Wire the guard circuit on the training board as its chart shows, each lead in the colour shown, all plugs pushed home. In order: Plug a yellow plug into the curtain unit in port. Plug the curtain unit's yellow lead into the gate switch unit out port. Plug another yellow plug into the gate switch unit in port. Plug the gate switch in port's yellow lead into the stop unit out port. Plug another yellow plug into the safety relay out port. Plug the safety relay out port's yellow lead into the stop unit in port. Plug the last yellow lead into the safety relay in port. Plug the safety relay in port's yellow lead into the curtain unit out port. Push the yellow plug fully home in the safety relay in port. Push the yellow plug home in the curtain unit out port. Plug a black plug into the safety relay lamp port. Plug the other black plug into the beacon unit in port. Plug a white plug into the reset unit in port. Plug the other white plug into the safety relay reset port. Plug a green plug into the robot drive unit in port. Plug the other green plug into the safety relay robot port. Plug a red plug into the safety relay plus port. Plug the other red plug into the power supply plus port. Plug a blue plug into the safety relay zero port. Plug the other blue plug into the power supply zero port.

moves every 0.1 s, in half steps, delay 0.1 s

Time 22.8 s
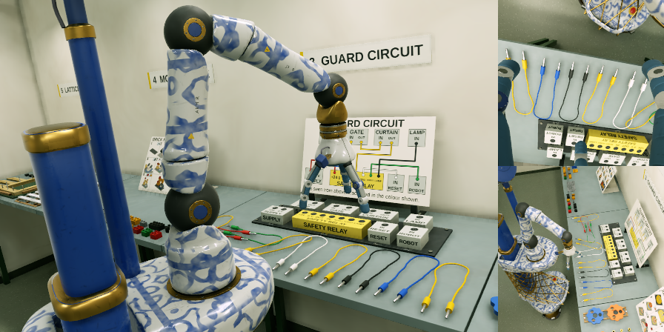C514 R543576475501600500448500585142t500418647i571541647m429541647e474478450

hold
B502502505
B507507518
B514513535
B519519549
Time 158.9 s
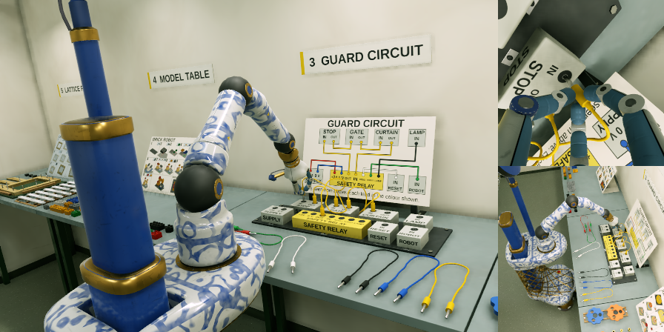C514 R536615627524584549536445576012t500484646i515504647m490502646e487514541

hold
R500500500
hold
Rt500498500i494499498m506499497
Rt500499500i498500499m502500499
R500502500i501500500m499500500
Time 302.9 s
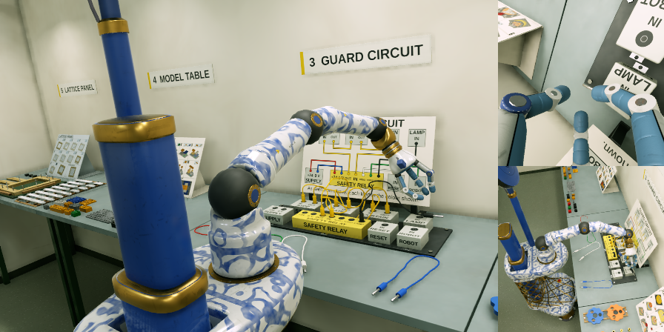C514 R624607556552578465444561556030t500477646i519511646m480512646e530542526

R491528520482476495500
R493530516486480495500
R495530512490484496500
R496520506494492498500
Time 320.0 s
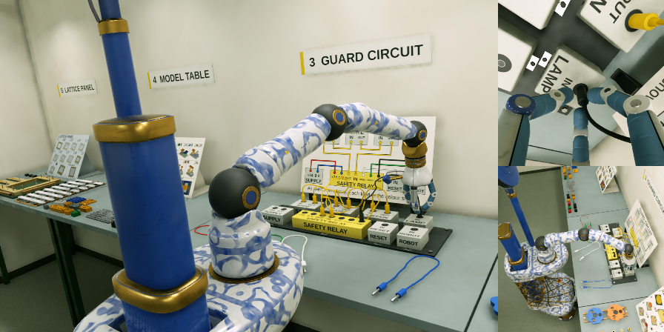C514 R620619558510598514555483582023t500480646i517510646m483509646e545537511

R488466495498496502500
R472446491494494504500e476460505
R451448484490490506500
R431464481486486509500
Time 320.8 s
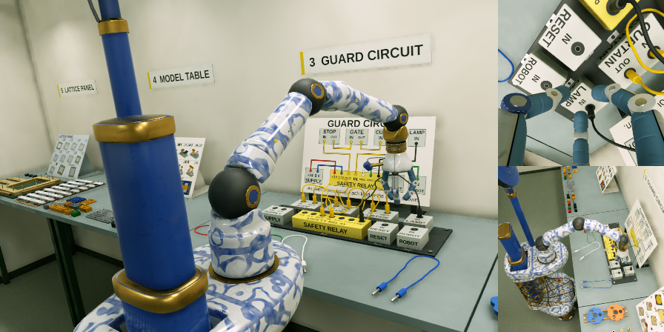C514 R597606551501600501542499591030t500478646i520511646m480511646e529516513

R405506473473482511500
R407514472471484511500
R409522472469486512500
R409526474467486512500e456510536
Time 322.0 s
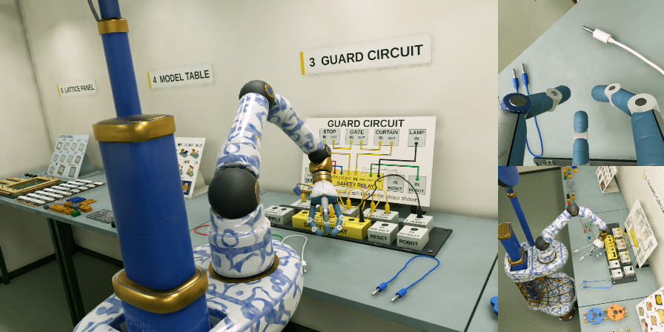C514 R540621532493578437508563577030t500478646i520511646m480511646e500519529

R429532477476490501500
R439532481480492503500e459536522
R463520490490496502500
R488506497
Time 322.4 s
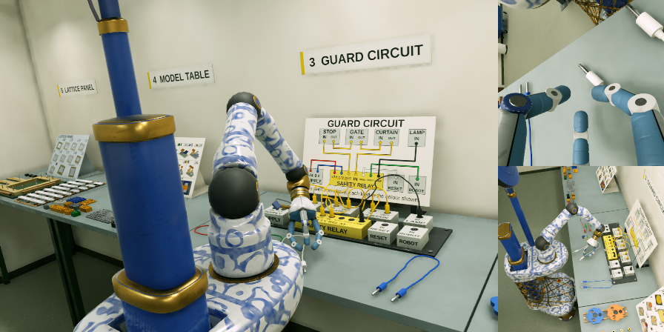C514 R525628527498565424502576565030t500478646i520511646m480511646e491526535

R498500498500500500500
R500500500
R500502498
R497512486
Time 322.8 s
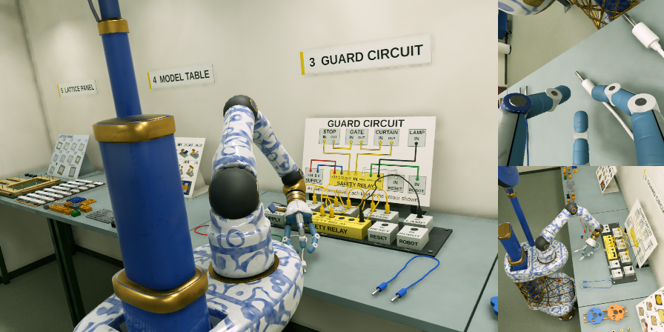C514 R523629527499564423501577564030t500478646i520511646m480511646e490527535

R493524474
R495530478
R497528488
R500522496
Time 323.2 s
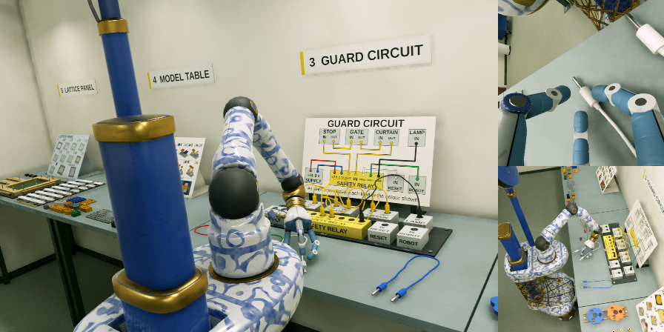C514 R522633523498564423501577564030t500478646i520511646m480511646e489528536

R500516498
hold
Rm500502501
R500504498i501504501m500504501
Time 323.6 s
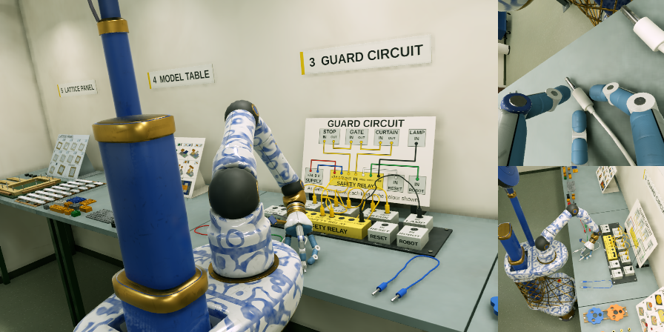C514 R522637523498564424502576564027t500478646i519508646m481508646e490531537

Rm500504502
Rt500502500i498503501m501503501
Rt500504500i497501501m504501501
Ri496501501m504501501
Rt500504500i496501501m504501501
Rt500504501i496500501m504500501
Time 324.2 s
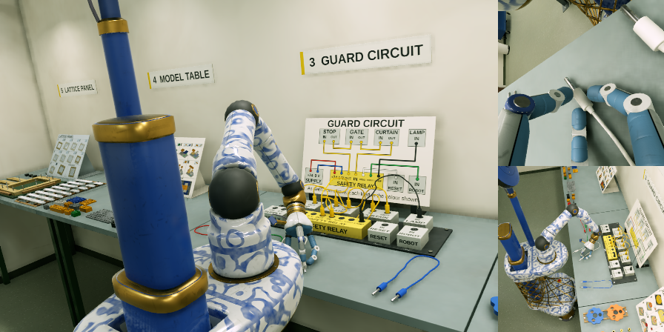C514 R522637522498564424501576564019t500482646i516507646m484506646e490531537

Rt500504500i496500500m505500500
Rt500505500i495500500m505500500
R500500500t500505500i499502500m501502500
Rt500505500
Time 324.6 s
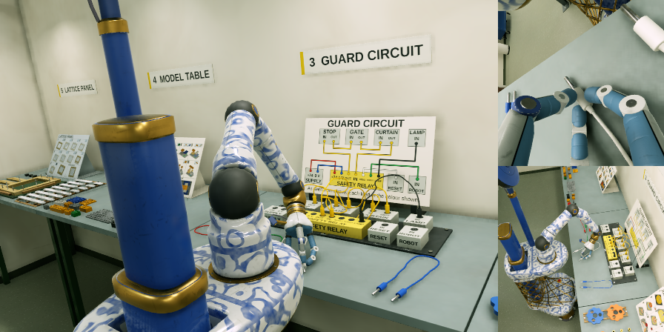C514 R522637522498564423501577564012t500488647i514505647m487505647e490531537

Rt500505500
Rt500503500
Rt500503498i495499498m506499498
Rt500505497i490496496m510496496
Rt500508495i487495494m513494494
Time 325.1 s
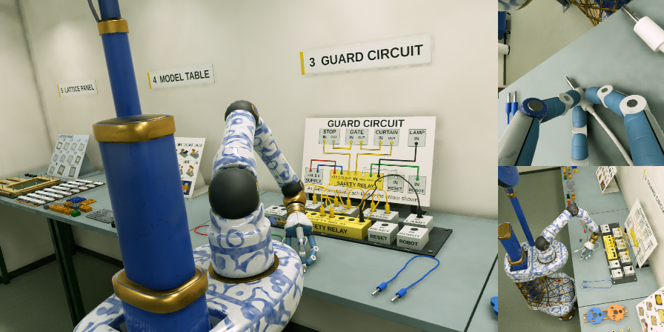C514 R522637522498564423501577564010t500491647i513506646m487506646e490531537

Ri488495494m512495494
Rt500507496
Rt500506497
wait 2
Rt500497499i492497496m508498496
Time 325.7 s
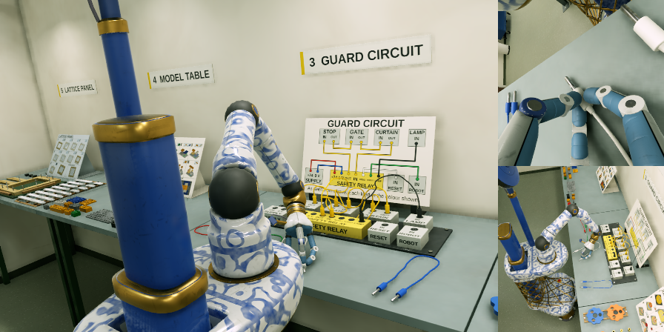C514 R522637522498564423501577564007t500492645i513505646m488505646e490531537

hold
Rt500497499
Rt500496500i492499497
Rt500496500
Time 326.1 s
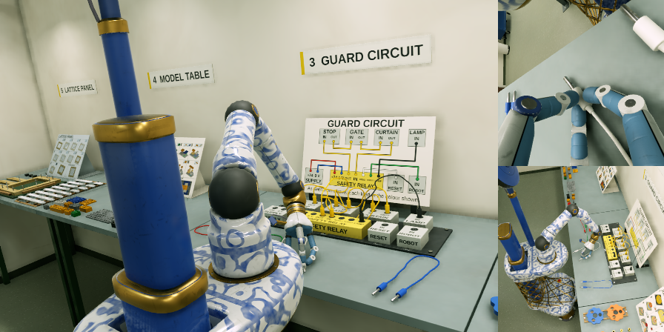C514 R522637522498564424501577564009t500488645i513504646m488504646e490531537

Rt500495501i494500498m506499498
hold
hold
hold
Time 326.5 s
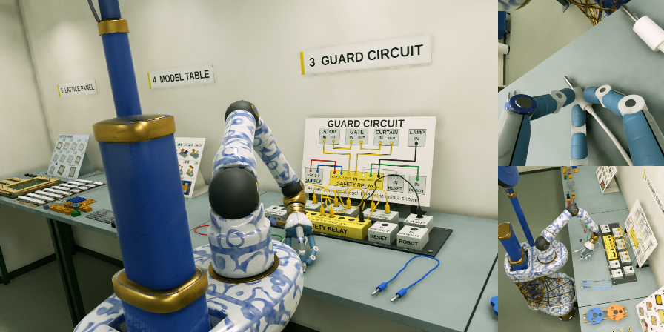C514 R522637522498564424501577564013t500483645i513504646m488504646e490531537

R504488502502500500500
R508474502506504500500
R514462503510510500500
R520456507516514499500
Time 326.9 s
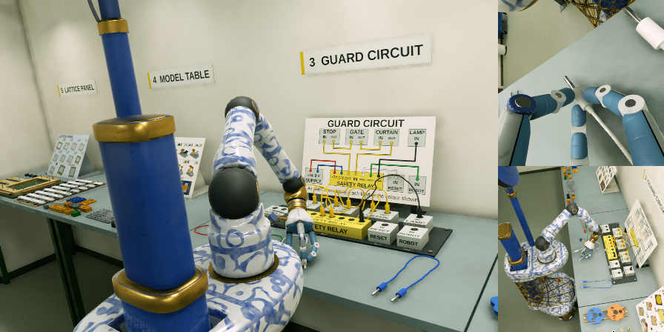C514 R523633523497567426503574567013t500483646i513504646m488504646e490528536

R531452513522518499500
R541450514526522497500
R549452518528522495500
R551454520528524493500
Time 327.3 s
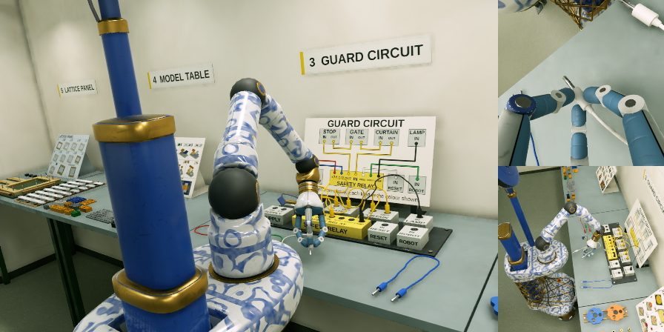C514 R532622527488581442517559579013t500483646i513504646m488504646e498513526

R553456521528524493500
R555458521528524493500
R557458521528524491500
R557458521527524487500
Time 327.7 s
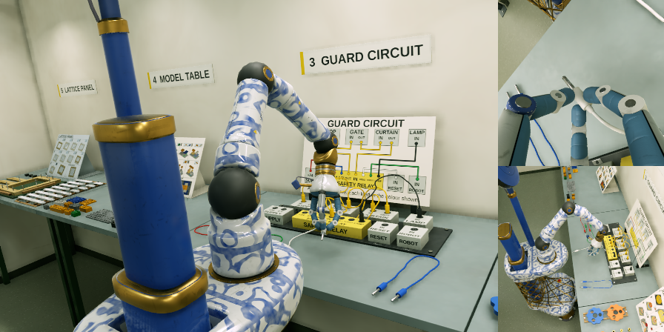C514 R544613532484591463535540585013t500483646i513504646m488504646e504504517

R557460521525524487500e507472470
R555460521525522487500
R557464523527522485500
R559470521527522483500
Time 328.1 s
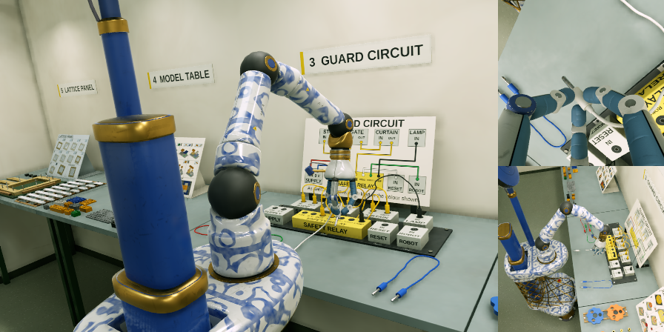C514 R557604538489598484553519583013t500483646i513504646m488504646e506499511

R563480523525520481500
R565488527527516479500
R567496527527514477500
R567500527527514477500
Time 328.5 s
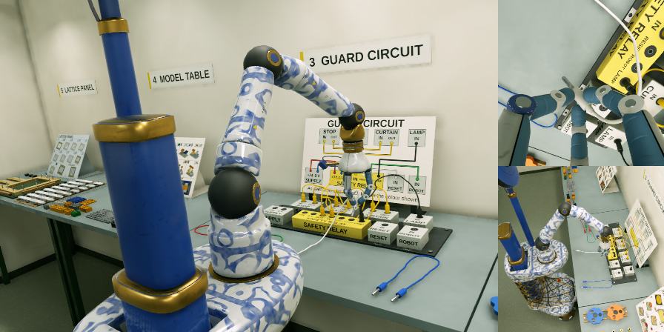C514 R571601544504600504564494576013t500483646i513504646m488504646e508497507

R569504527527514475500
R567506527525514475500
R557514525523512477500
R549522522519510479500
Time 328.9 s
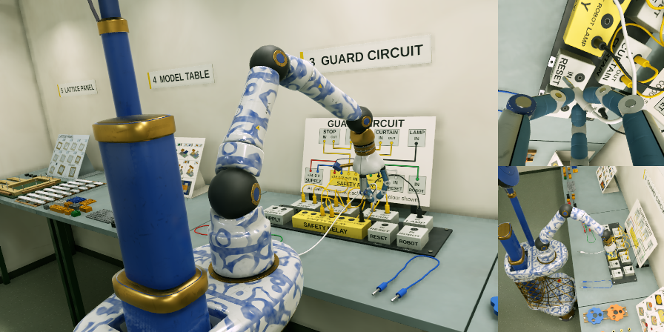C514 R586603550522595521569470566013t500483646i513504646m488504646e513498506

R535534514515508481500
R520544509511506485500
R508532504
hold
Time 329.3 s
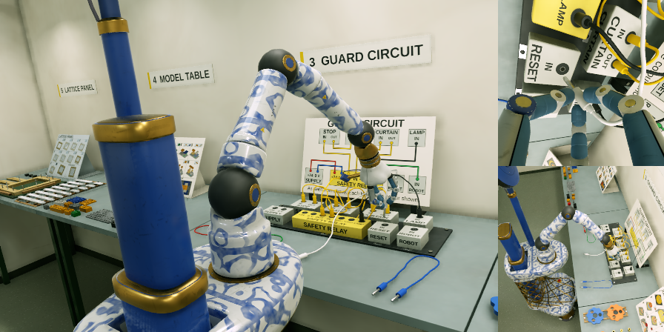C514 R592609553532591527569458560013t500483646i513504646m488504646e517501507

R498502498502500500500
R498500500
hold
hold
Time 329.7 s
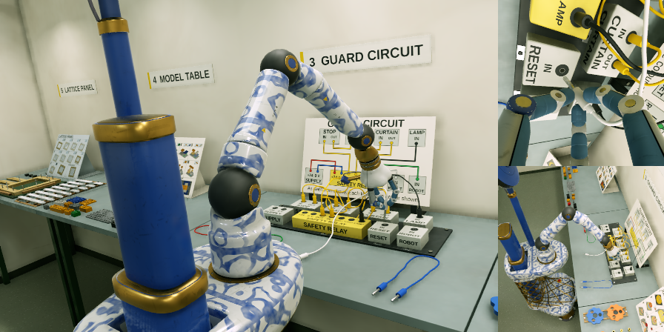C514 R592610553532591528569458559013t500483646i513504646m488504646e518500506

hold
R500514500
R500526500
R500524500
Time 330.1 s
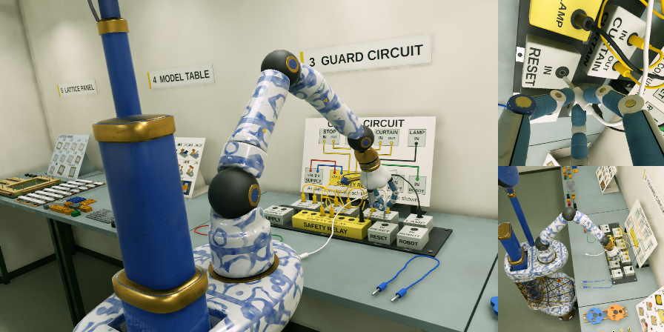C514 R592613553532591528568458559013t500483646i513504646m488504646e519502507

R500514500
R500510500
R500508500
R496506496
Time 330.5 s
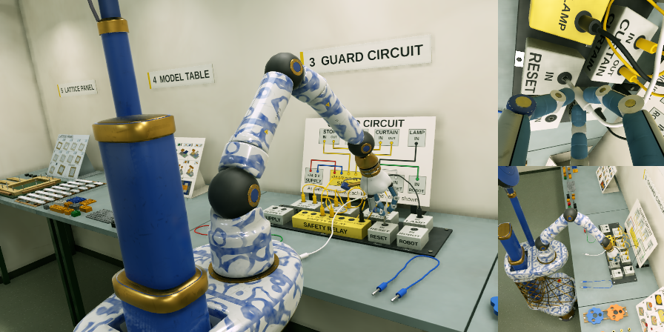C514 R592615553532591528569458559013t500483646i513504646m488504646e520503507

R492504492e494498500
R492504492
R492506494
hold
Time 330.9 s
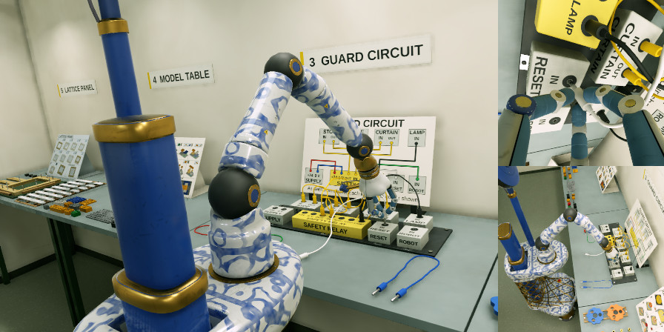C514 R590617552532591528568458559013t500483646i513504646m488504646e520503507

R498500498
hold
hold
Ri495500498m505499498
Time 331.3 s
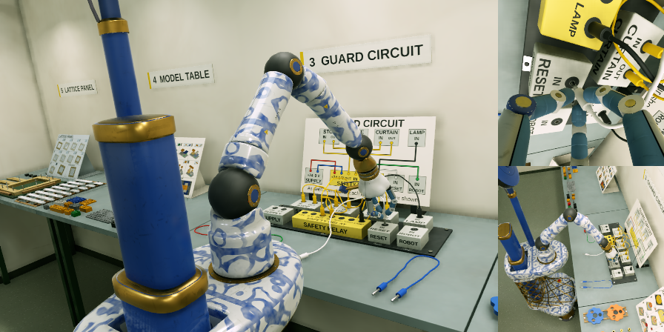C514 R590617551532591528568458559013t500483646i513504646m488504646e520502507

R500500500i498500499m502500499
Ri501500500m499500500
Rt500498500i501501500m499501500
R500500500i501501500m499501500
Rt500499500i501501500
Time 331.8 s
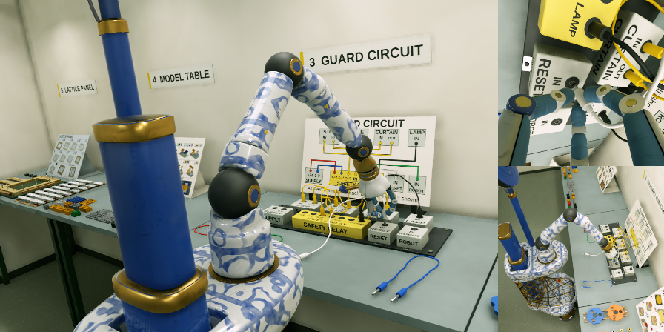C514 R590617551532591528569458559016t500482646i515504646m486505647e520502507

Rt500502500
Rt500502500
hold
R500498500i501501500m499501500
